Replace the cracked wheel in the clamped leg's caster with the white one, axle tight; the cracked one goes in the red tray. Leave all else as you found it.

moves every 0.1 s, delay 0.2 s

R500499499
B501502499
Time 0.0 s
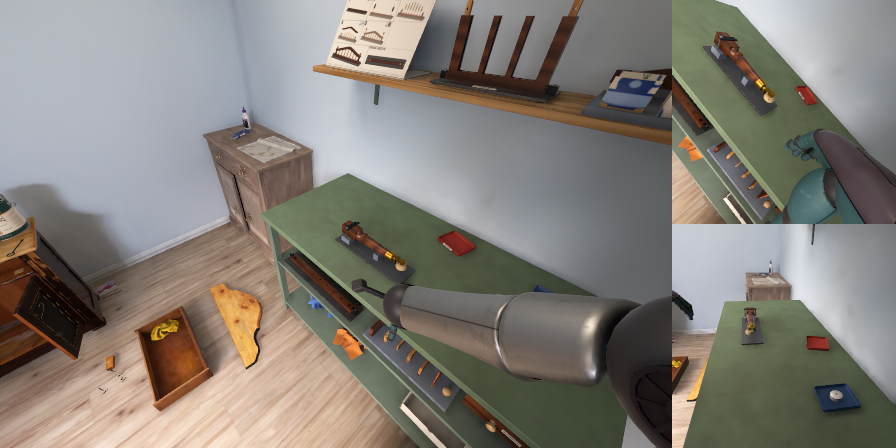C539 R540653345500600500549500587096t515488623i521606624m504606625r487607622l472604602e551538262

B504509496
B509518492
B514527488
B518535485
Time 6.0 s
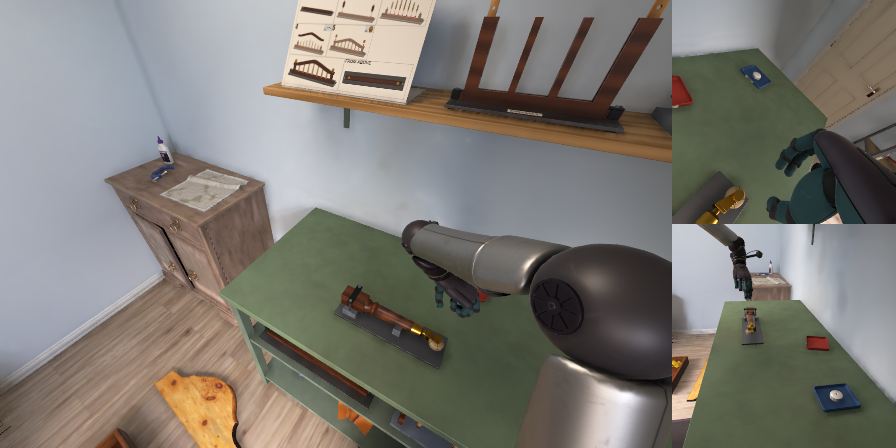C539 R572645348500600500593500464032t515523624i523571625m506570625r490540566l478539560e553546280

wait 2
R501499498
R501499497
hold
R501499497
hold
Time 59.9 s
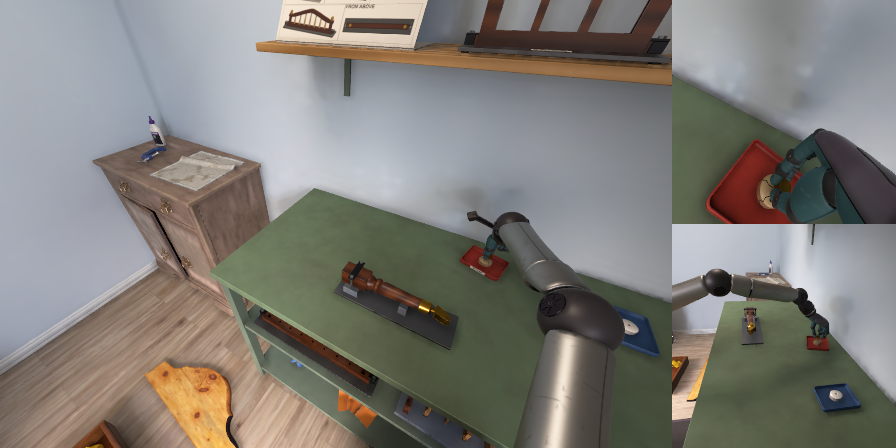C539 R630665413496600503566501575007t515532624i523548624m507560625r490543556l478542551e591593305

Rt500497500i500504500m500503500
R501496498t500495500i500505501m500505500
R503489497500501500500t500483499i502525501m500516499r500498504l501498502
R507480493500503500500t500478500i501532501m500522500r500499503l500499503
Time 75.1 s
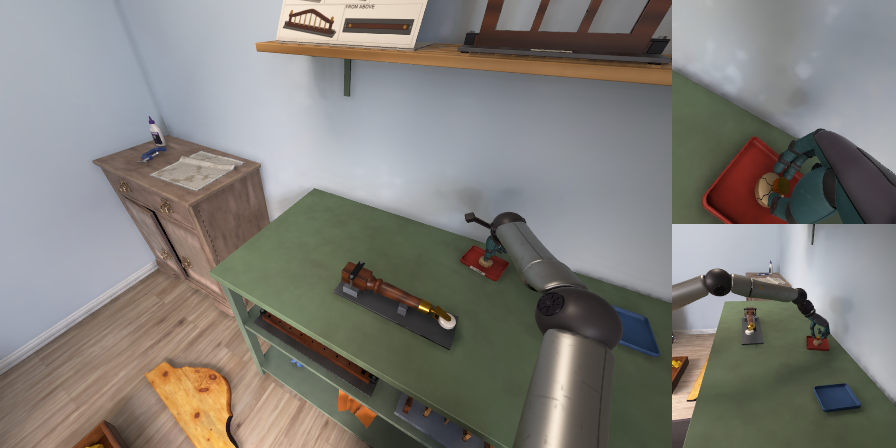C539 R631665412500600500566500575019t515528624i524563626m506563625r490540566l479539559e591593306

Rt500504500i500494500m500495500
Rt500499500i500494500m500501500
R500499498i500494500
Rt500502500i500498500m500497499
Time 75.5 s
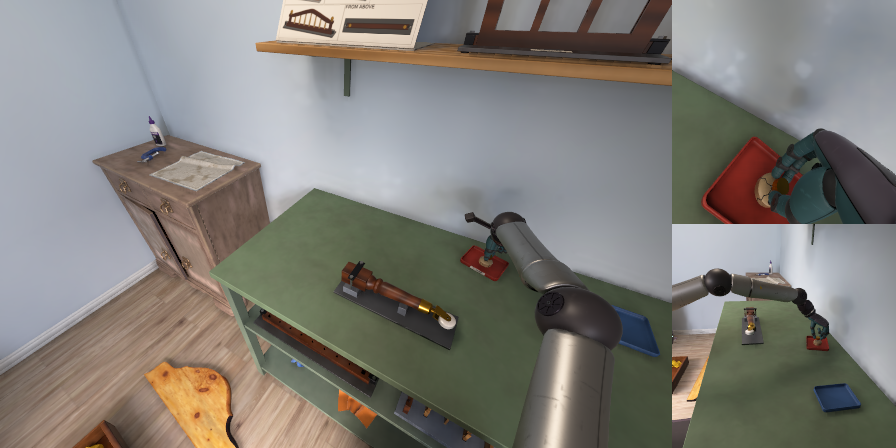C539 R631665412500600500566500575014t515529624i524555626m506561626r490540566l479539559e591593306

Rt500509498i499497498m500494498r500500498l500500499
Rt501512498i498497498m500493498r500500497l501500497
R500498499t501514496i498495497m500493497
R500491499r500500497l501501497
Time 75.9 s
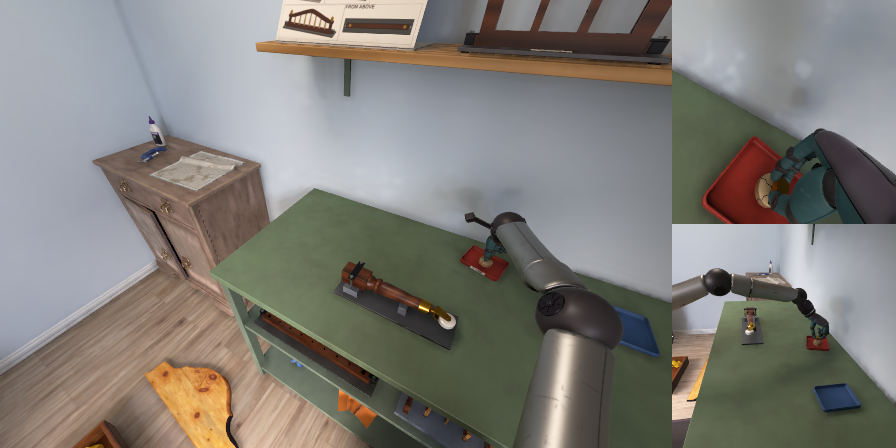C539 R631665412500600500566500575011t516531624i523554625m506560626r490540564l479539558e591593305

R499482498t500512497i499495498r500500497l501501497
R497474495t500511497m499492497
R492470490500501500500r500500497l500500498
R481469479499502500500e496462482
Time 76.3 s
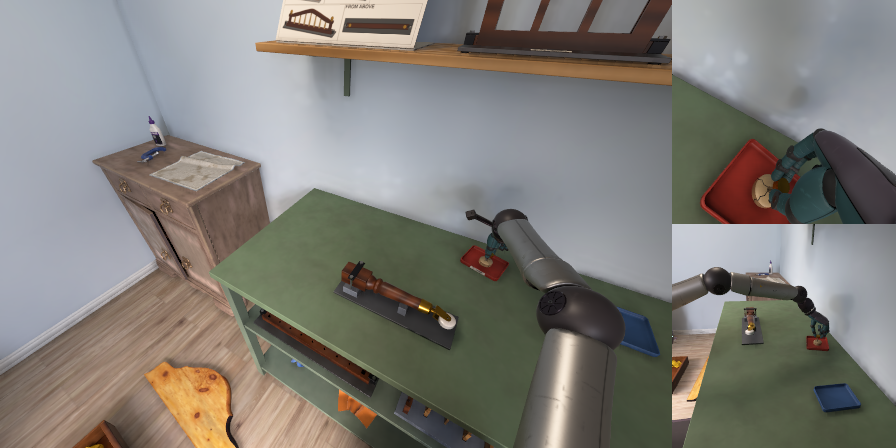C539 R630659411500600500566500575010t516531624i523553625m506560626r491540561l480540554e590590305

R470470467499503500500i499496499r499500497l500500498
R463474458499504500500
R460478454499505500500t500513496i499496498m500491496r500501498l500501498
R459483453498505500500t500515496i499495498
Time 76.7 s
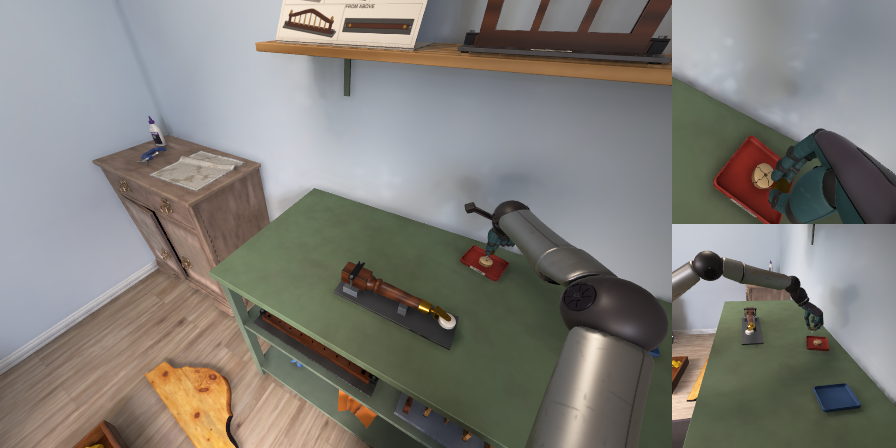C539 R620649400501600500569500572010t516531624i523553625m506560626r490540558l479540552e587573296

R458486453498504500500t500517494i499494497m500490495r500501499l500501499
R457488454498504500500r499501499l500501499e473462470
R457489453498504499500e473466470
R457490453498504499500i499495498m499489495r500501499e473470470
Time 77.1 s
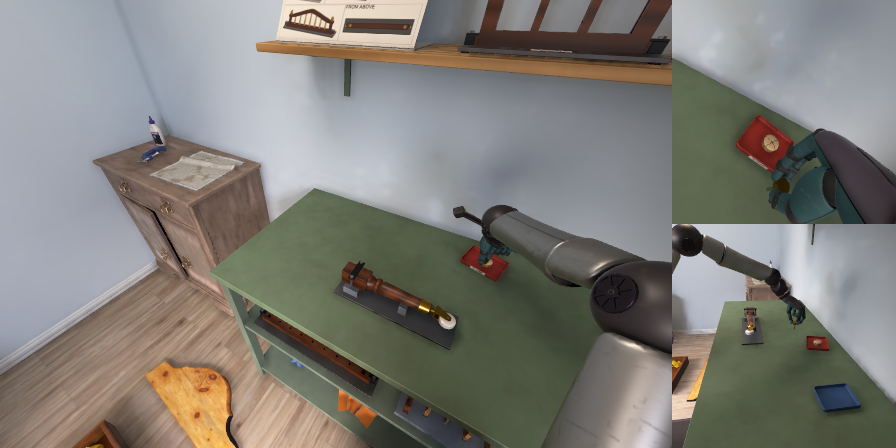C539 R607644385501600498573501569010t515532624i524553624m507560626r490541557l478541551e577555285

R457492453498504500500
R457494453498505500500
R457496453498505500500
R457499453498504500500
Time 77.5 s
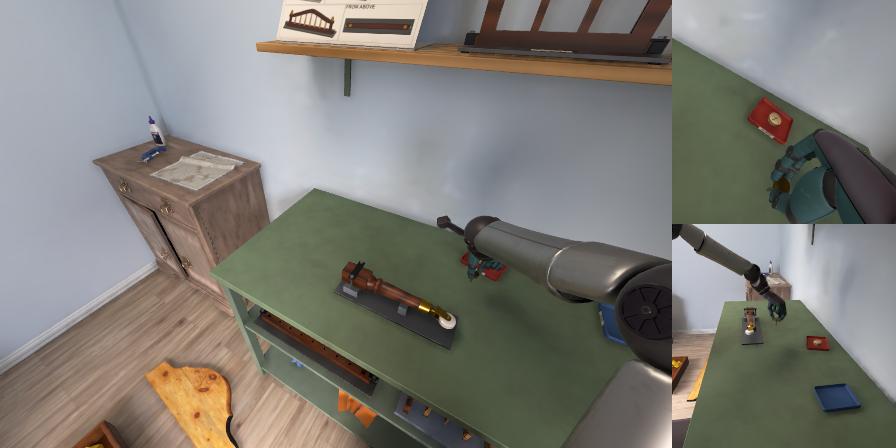C539 R591641369502600497576501565009t515532624i524552624m506560626r490542556l478541551e567545274

R459503454498504500500i498497499r499501499
R465509461
R474514471499502500500
R485512483
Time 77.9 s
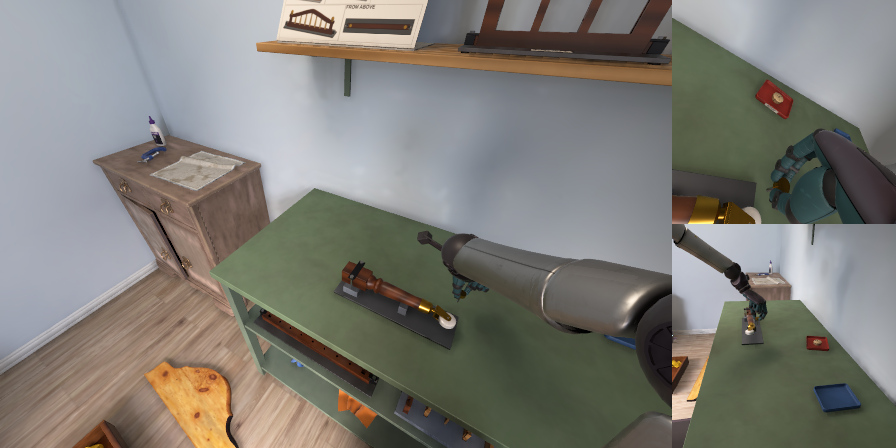C539 R577642353502600495579501561009t515532624i523553625m506560626r490543556l478541551e558539264

hold
hold
hold
hold
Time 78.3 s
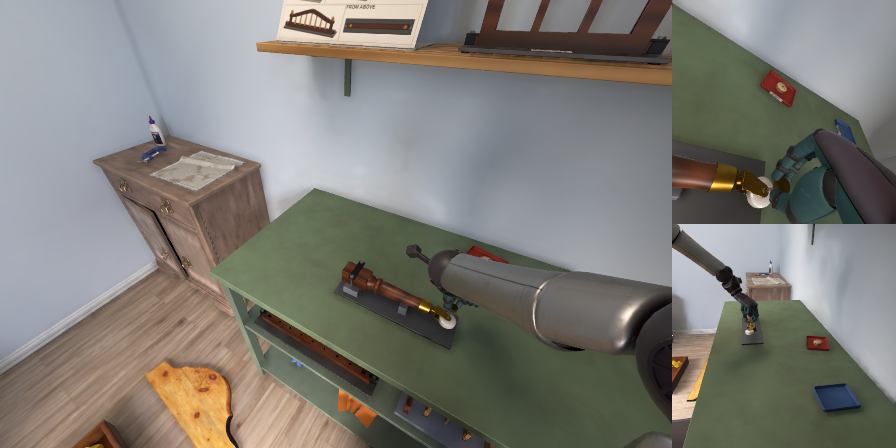C539 R573646349502600494580502560009t515532624i523553625m506560626r490543556l478541551e557538263

hold
R500500499t500515495m499488494
R500502499
R500505499
R500506499
R500506499
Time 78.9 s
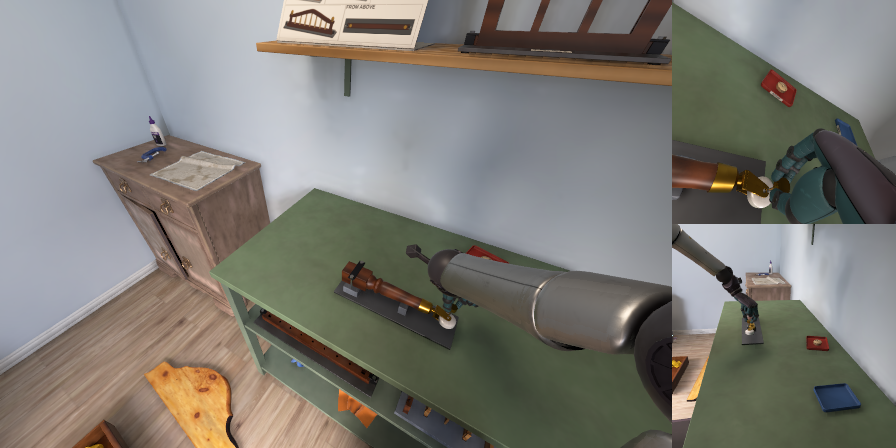C539 R573646349502600494580502560009t515532624i523553625m506560626r490543556l478541551e557539264

R500506499
R500506499
R500506498
R500505498
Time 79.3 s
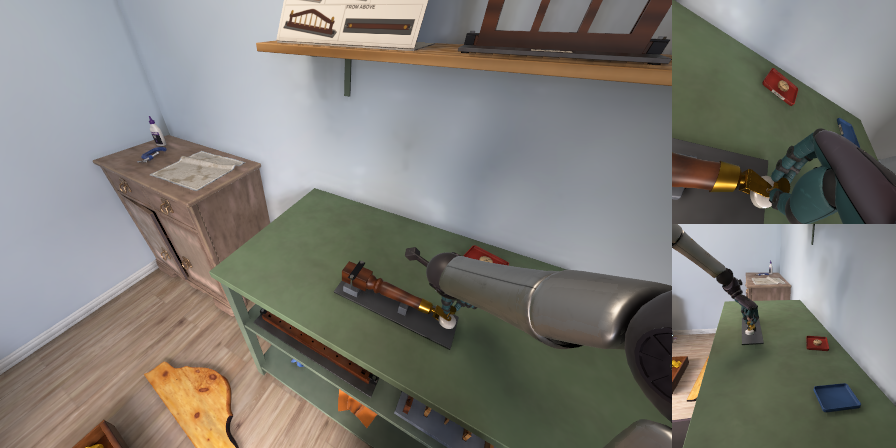C539 R573649349502600494580502560009t515532624i523553625m506560625r490543556l478541551e557539266

R500505498
R500505499
R500506499
R500506499
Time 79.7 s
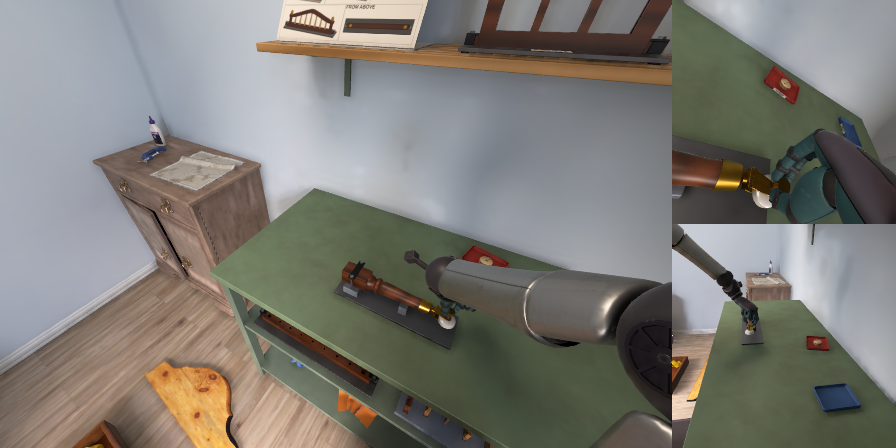C539 R572651349502600494580502560009t515532624i523553625m506560625r490543556l478541551e557540267

R500506499t499515495i500497499m500488494
hold
hold
hold
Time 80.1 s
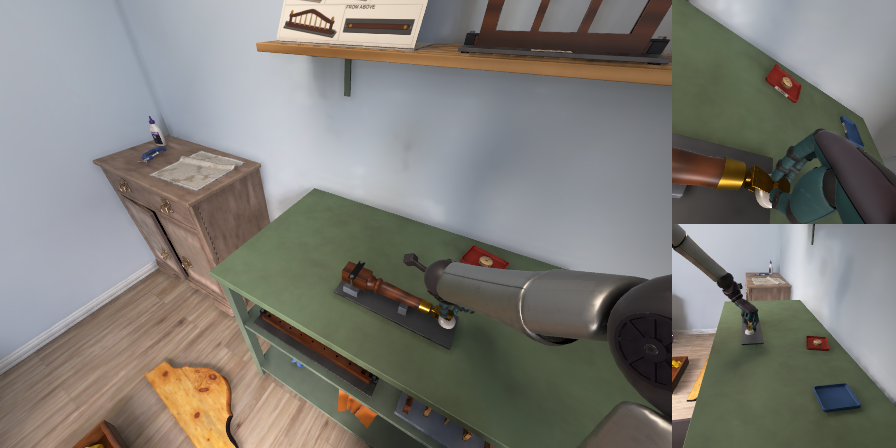C539 R572653349502600494580502560009t515532624i523553625m506560625r490543556l478541551e557541269

Rt499512496i500499499m500489495
Rt500505499i500499500m500496498
Rt500499500i500501500m500501500
R501499499501500500500t500497500i500503500m500503500
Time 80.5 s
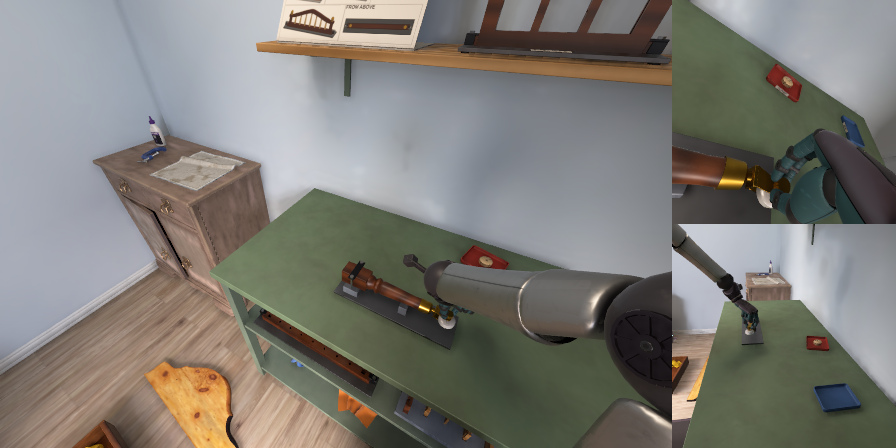C539 R572654349502600494580502560010t515532624i524553624m506560625r490543556l478541551e557541269

R503499503504500501500t500496500i500505500m500505500
R506499507506500502500t501490500i500516501m500510500r500499502l500499501e505501500
R508500511505501502500t501490500m500508500r500498506l500498505
R510500514t501492500m500504500r500499504l500499504
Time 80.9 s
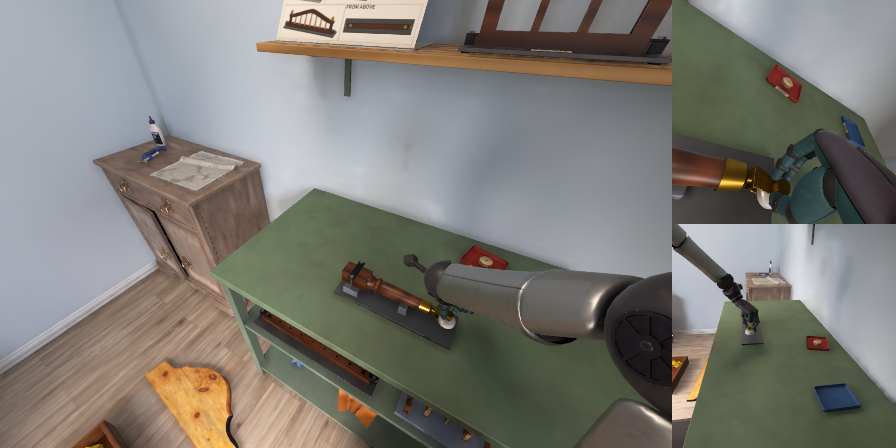C539 R573654350501600497580501560018t514527624i524557625m506564626r490543556l478541551e558541269

R513500512t500498500i500504500r500499507l501499506
R517499508t500501500
R518499497t500503500r500499505l501499504
R516499488t499503500r500500502
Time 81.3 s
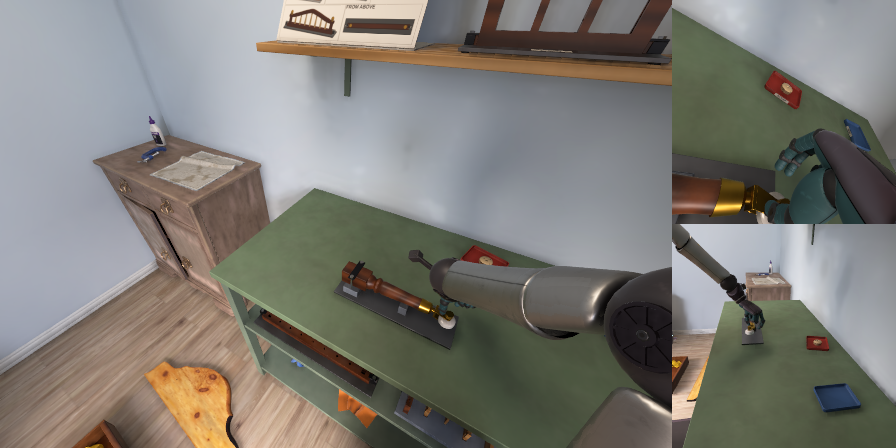C539 R577654355500600500580500560036t516519624i524570625m506570626r490540564l478539557e560542271

R507500481t496502500
R498500479t493499500
R488501482500499500500t491494501
R482501488t492488502
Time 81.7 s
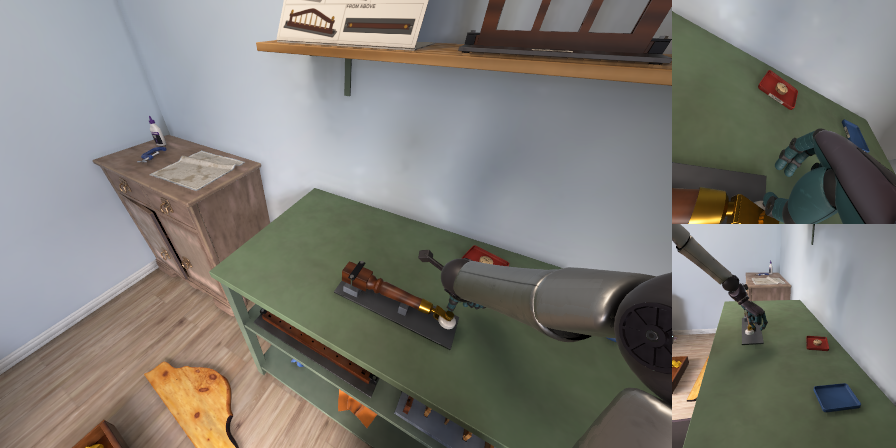C539 R581653352500600500581500559026t520529623i524570625m506570626r490540566l479539559e560541268

R479501498t496483503
R481501509t501481503
R490501516t506487502
R503501517t506495501
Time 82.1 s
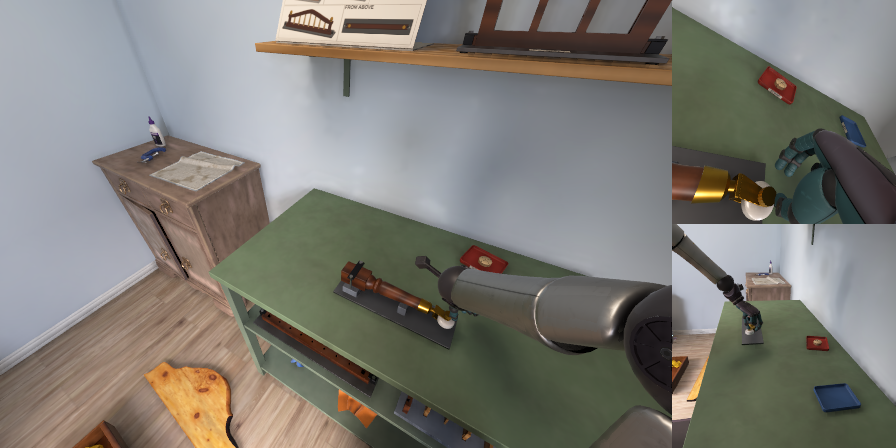C539 R576653350500600500580500560034t507521624i524570625m506570626r490540566l479539559e558540268

R513500512t504506500
R518499506t503509499
R517498495t501510499
R514499486t499508499
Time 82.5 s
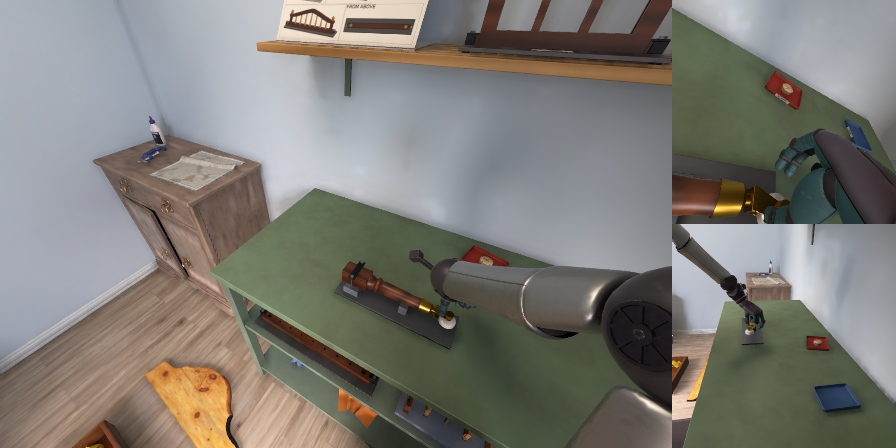C539 R577654355500600500580500560040t515515625i524570625m506570626r490540566l479539559e560542271

R506500481t496505499
R497500480t494500500
R487500484t494496500
R481501490t495491502
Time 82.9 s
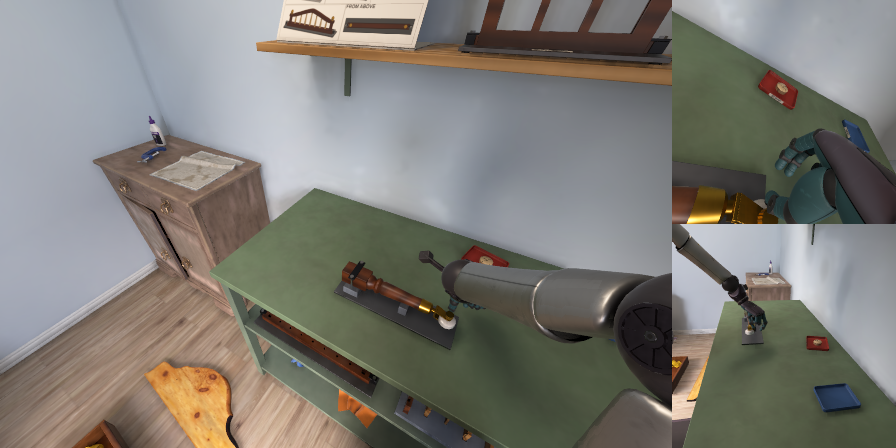C539 R581654351500600500580500560022t517533623i524570625m506570626r490540566l479539559e560541268

R480501501t498486502
R482501510t502483503
R491501516t508483503
R499500518t513490503
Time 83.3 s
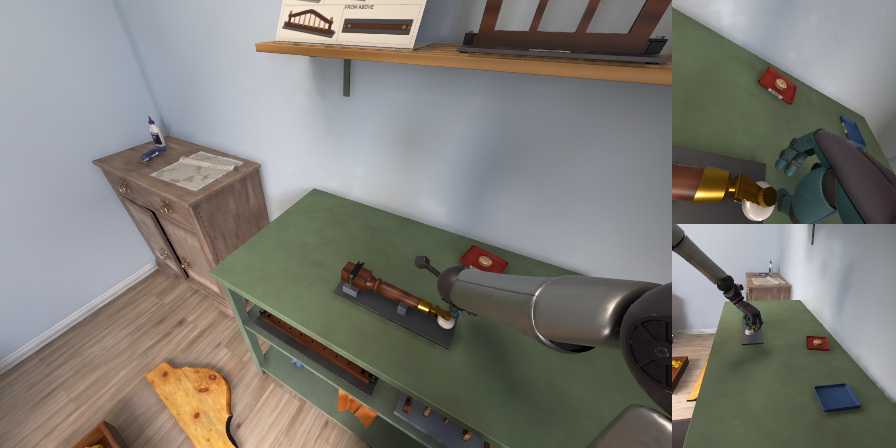C539 R576654350500600500580500560029t502526622i524570625m506570626r490540566l479539559e558540268

R512500514t513500501e509505509
R518500505t508503501e510503504
R517499494t501506500
R512499485t498507500
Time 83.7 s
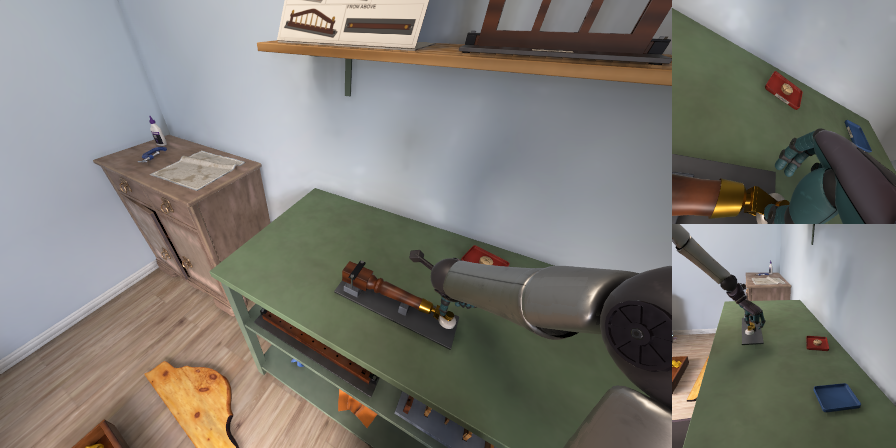C539 R577654355500600500580500560040t517515625i524570625m506570626r490540566l479539559e561542271

R504499481t494507499
R496500479t491503499
R487500482t489496500
R480501487t489490501
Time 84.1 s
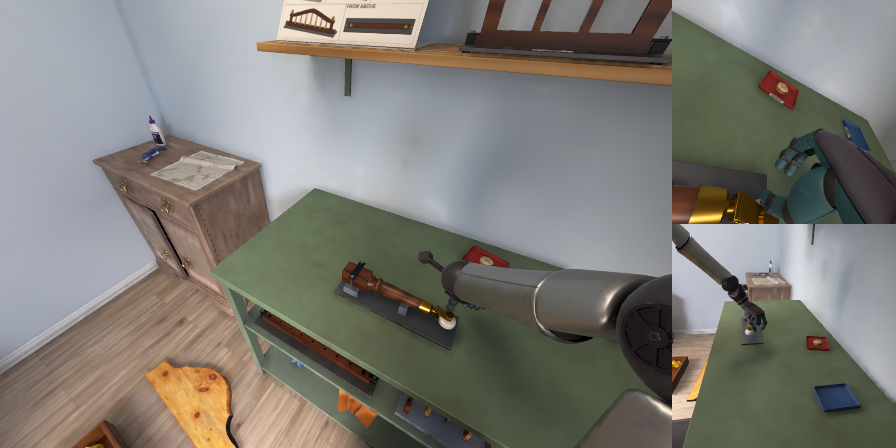C539 R580654351500600501580500559022t522533623i524570625m506570626r490540566l479539559e560541268

R476501499t492483503
R475501507t498480504
R483501505t505483503
R495500496t507494501
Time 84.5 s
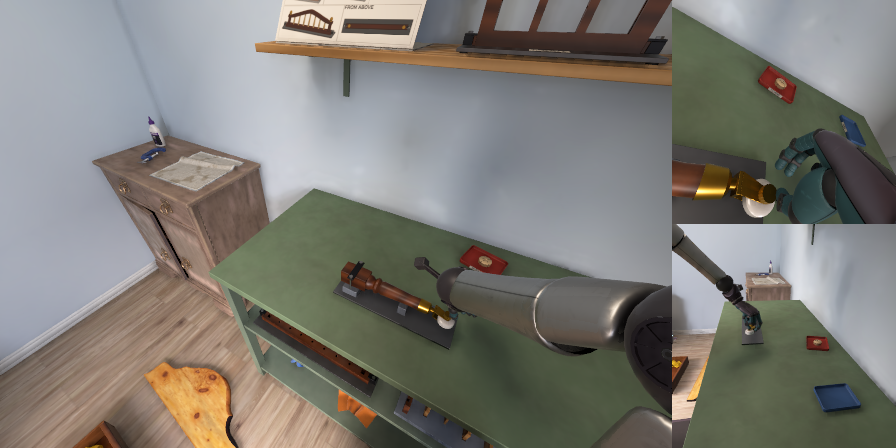C539 R575654349500600500580500560028t505527623i524570625m506570626r490540566l479539559e558540268

R501499491t505502500
Rt504506500
hold
hold
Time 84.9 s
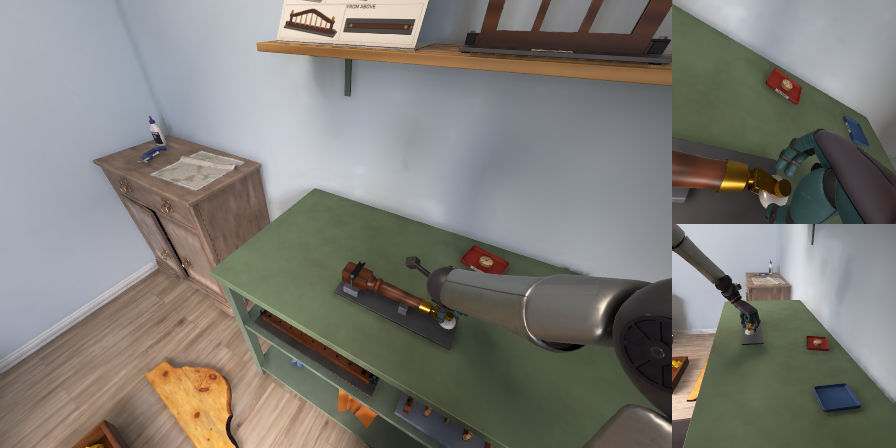C539 R572654349500600500580500560035t514520625i524570625m506570626r490540566l479539559e558540267

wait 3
R501499498
hold
hold
R504499504
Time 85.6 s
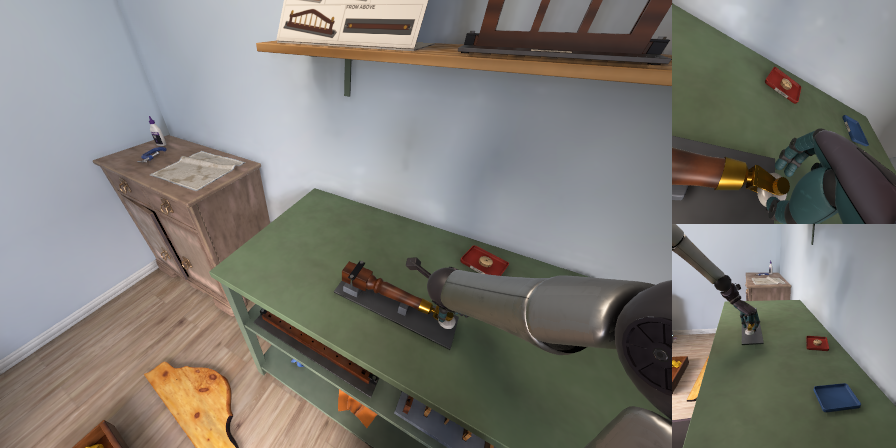C539 R573654349500600500580500560032t515523625i524570625m506570626r490540566l479539559e558540267

R506499509
R509500514
R510500515
R514499513
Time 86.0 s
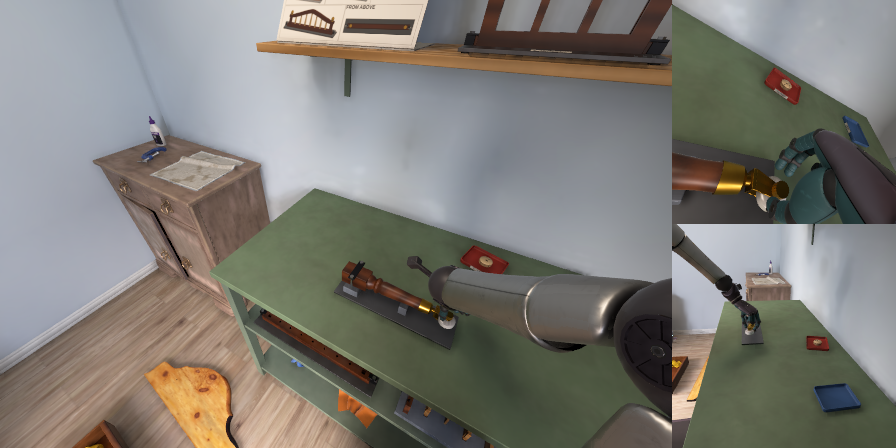C539 R574654351500600500580500560033t515522625i524570625m506570626r490540566l479539559e559541269

R518499508t499504499
R518499497t498504499
R515499487
R505499481t497501500
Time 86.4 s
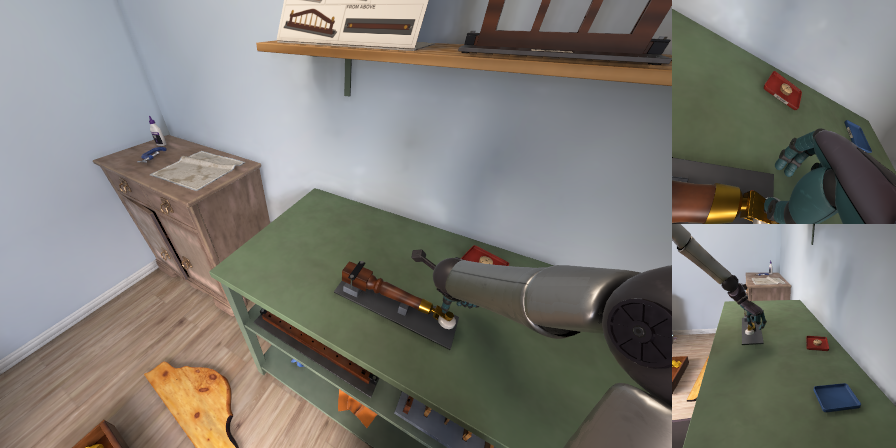C539 R579654355500600500580500560032t517523625i524570625m506570626r490540566l479539559e561542271

R496499480t496499500
R487500483t496496501
R481500488t498493501
R477500498t501491502
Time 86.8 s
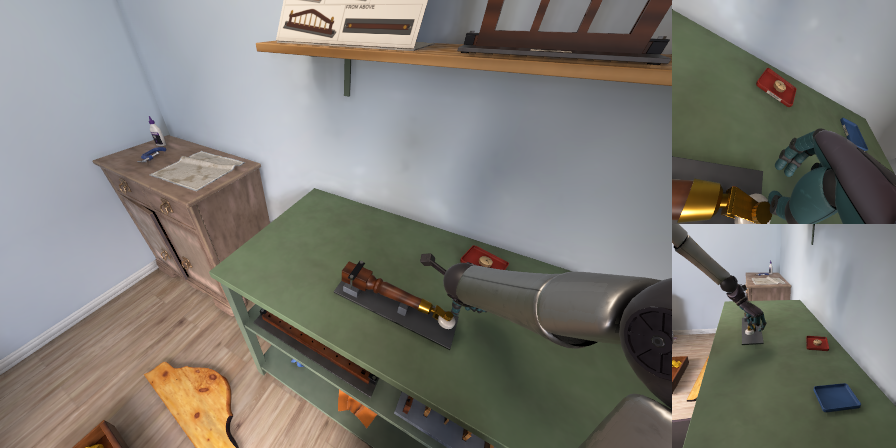C539 R580654349500600500580500560024t512531623i524570625m506570626r490540566l479539559e559540267

R477500507t503491501
R485500505t505495501
R495500497t503499500
R501499492t501502500
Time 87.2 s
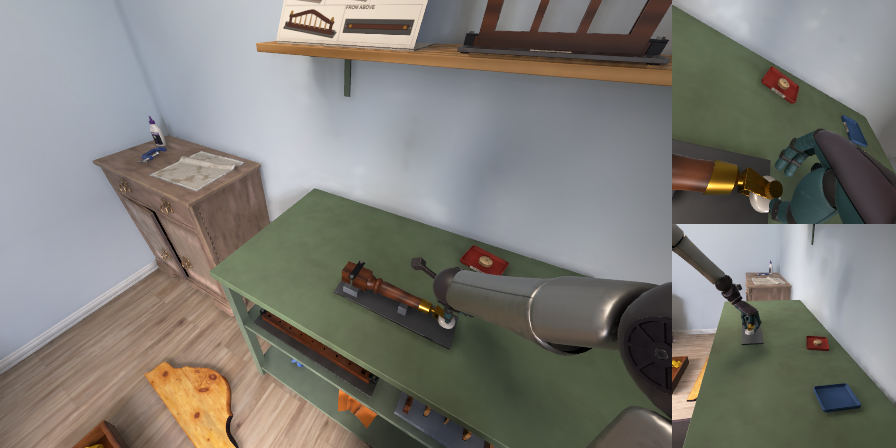C539 R573654350500600500580500560034t514521625i524570625m506570626r490540566l479539559e558540268

Rt500503500
hold
hold
hold
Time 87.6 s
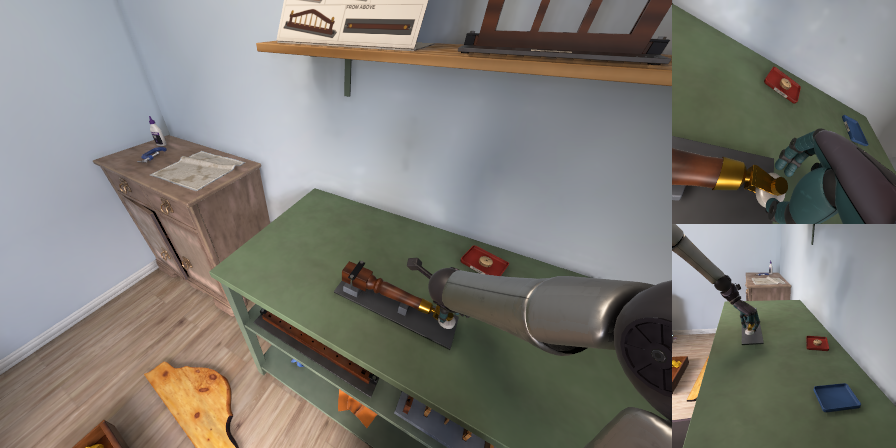C539 R573654349500600500580500560032t515523625i524570625m506570626r490540566l479539559e557540267

R500500498500492500500t500506500i500495500m500494500
R500500498500484500500
R501499498500478500500t500506500i500495500m500494500
R501499498500478500500t500506500i500495500m500494500
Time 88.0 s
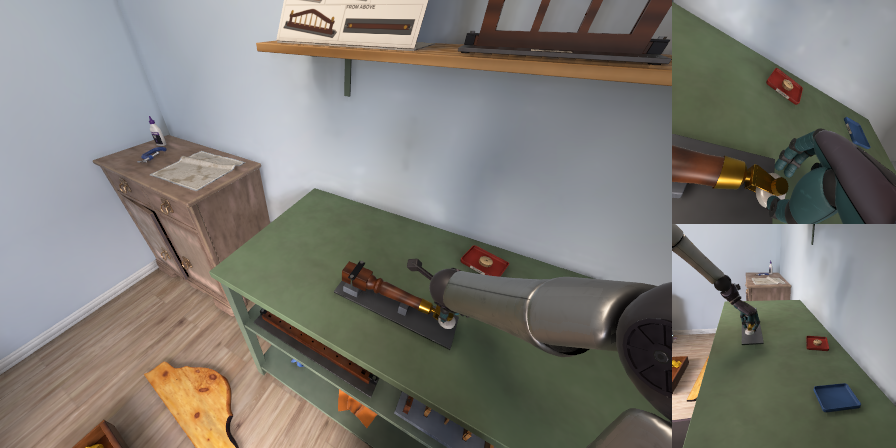C539 R573654348500600500572500569023t515528625i524566625m506565626r490540566l479539559e558539266

R501499499501485500500t500505500i500495500m500494500
Rt500500499i500495500m500494500
R501499499500498500500i500495500m500494499
R501499499500501500500i500495500m500499499e504501500
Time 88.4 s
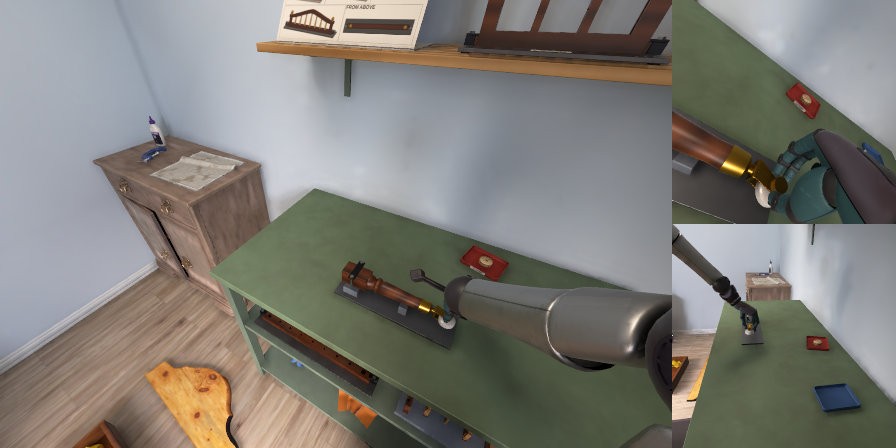C539 R573654348500600500560500580016t515529625i524561625m506560626r490540566l479539559e559539263

R500499499500508500500i500494500
R500499498500516500500i500494500
R499499498500521500500t500507499i499497499m500496499
R500500498500523500500t502519495i498492496m500491496r500500498l500501498
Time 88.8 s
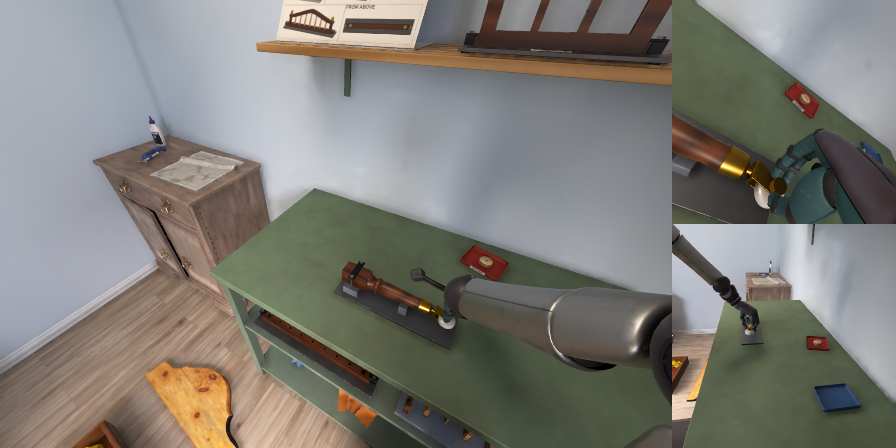C539 R573654349500600500569500573015t515528624i525555626m506559625r490540566l479539559e559539264

R500500498500523500500t503529489i496487493m499485493r500500497l501500497
R500499498500524500500t504531487i496485493m499484492l501501497
R500499498500524500500t504528489i497486494r500500497l501501498
R500499498500523500500t503521493i498488495m499487494r500500497l501501498
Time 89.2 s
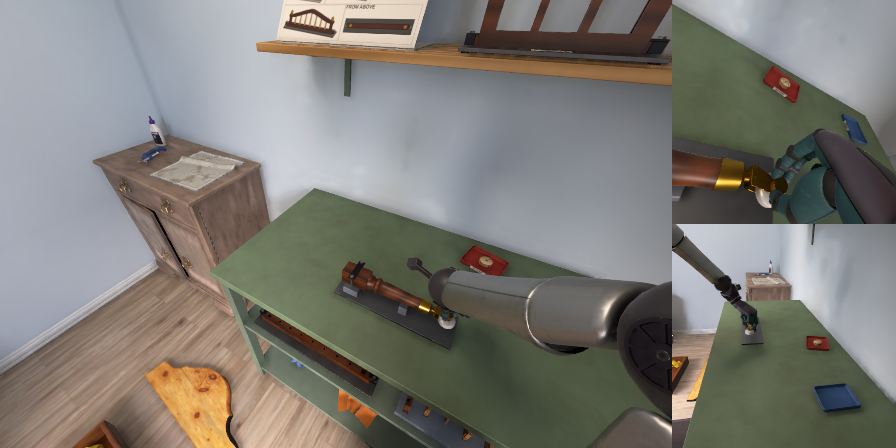C539 R573654348500600500585500553010t515531624i523555625m506558625r490540563l479539557e557540268

R500499499500523500500t503522492m498486494l500500498
R499499499500523500500t503526490i496487495m498484493r500500497l500500498
R499499499500523500500t504529489i496486494m499483492l500500498
R499499499500523500500t504530487i496485493m499482491r500501497l500501498
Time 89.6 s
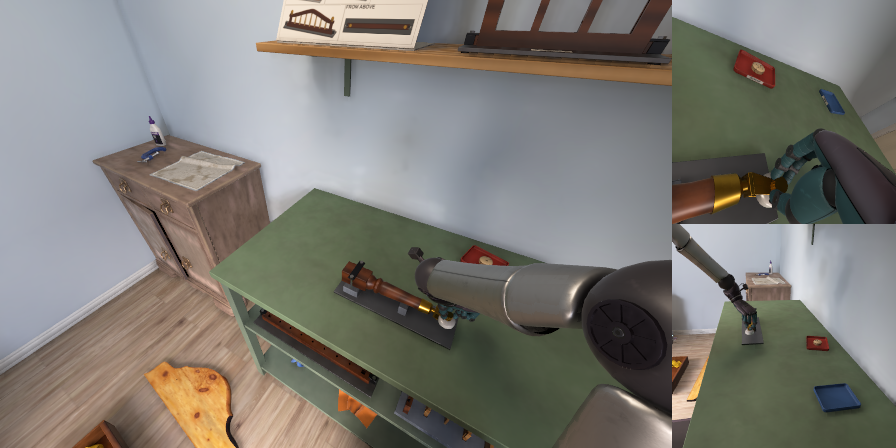C539 R573654348500600500597500526010t515531624i525555625m506558626r490540560l479540554e556543273

R499499499500523500500l500501498
R499500499500523500500m495481490r500501498
R499499499500523500500
R499499499501523501500e502510516
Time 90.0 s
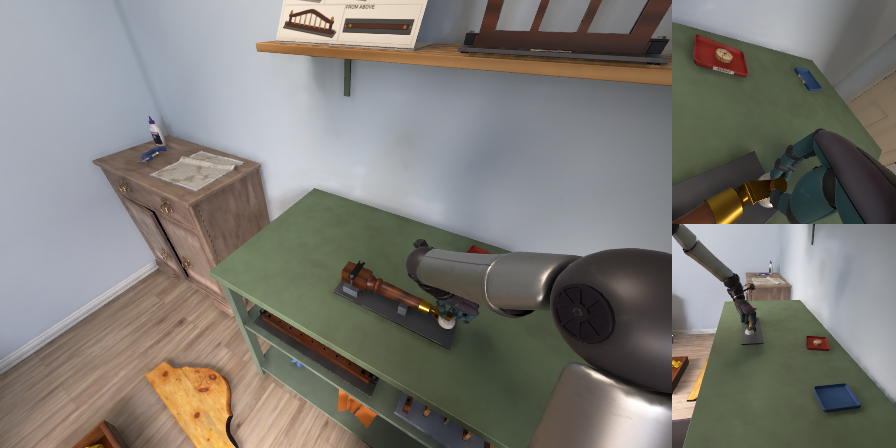C539 R573654348501600500600499497010t514531624i525554625m511559626r490541557l478541552e555545279

R499499500501523501500t507530487i495486494m494480489r500501499l500501499
R499499500501523501500
R498499500500523500500
R498499499500523500500
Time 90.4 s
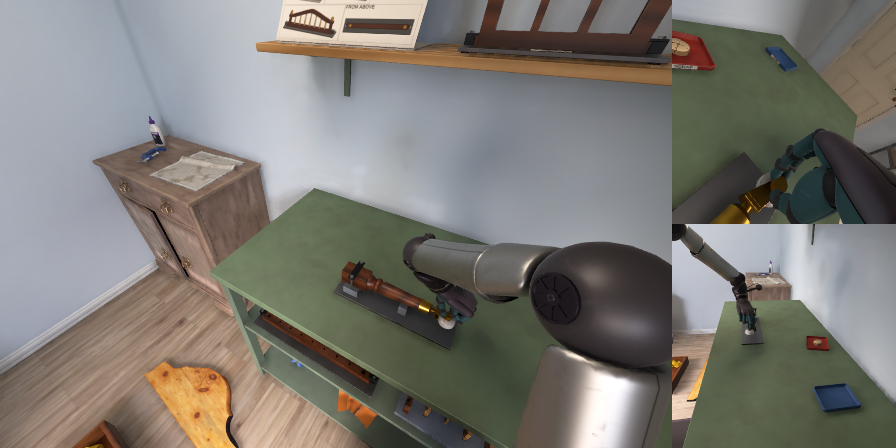C539 R573654348500600500594500465010t516532624i524556626m508559626r490542556l478542551e555549284

R498499500500523500500
R498499500500523501500
R498499500501523501500t504529488i496483492r500501500
R498499500501523501500
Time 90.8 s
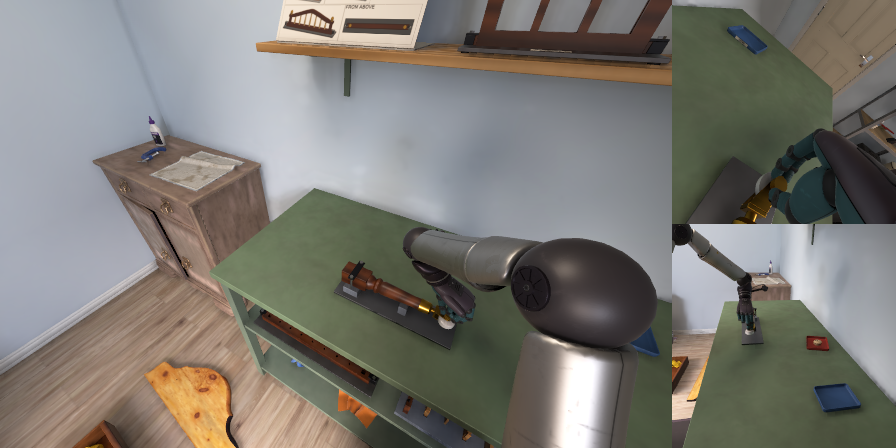C539 R573654348501600499579499439010t517532624i524556626m508559626r490542556l478542551e555552289

R498499500501523500500e506511512
R498499500500522501500
R498499500500515501500
hold
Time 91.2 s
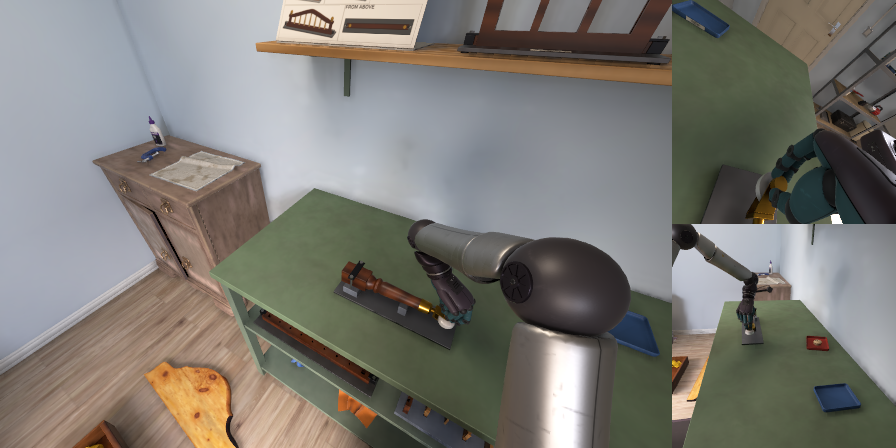C539 R573654348501600499559499420010t516532624i524556626m508559626r490543556l478542551e556556293

hold
hold
R498499500501508500500
R497499500501516500500
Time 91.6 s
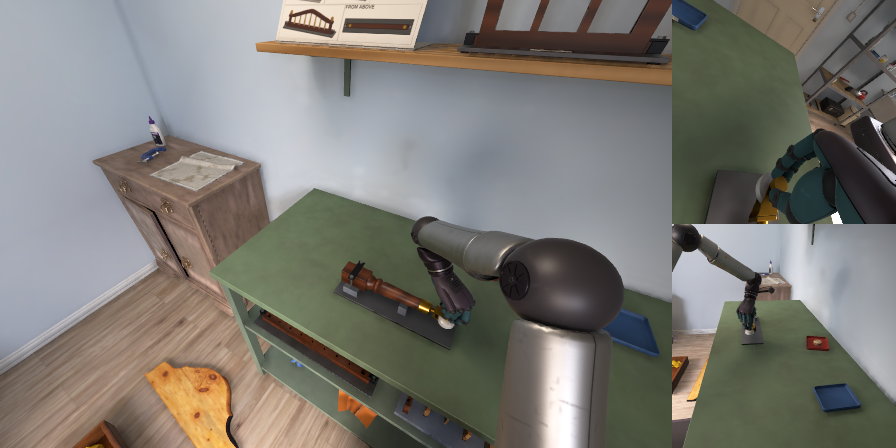C539 R573654348501600499556499417010t516532624i524556626m508559626r490543556l478542551e557557294

R497499500501522501500
R497499500501523501500
R497499500501524501500e500508508
R497499500501522501500e493507508
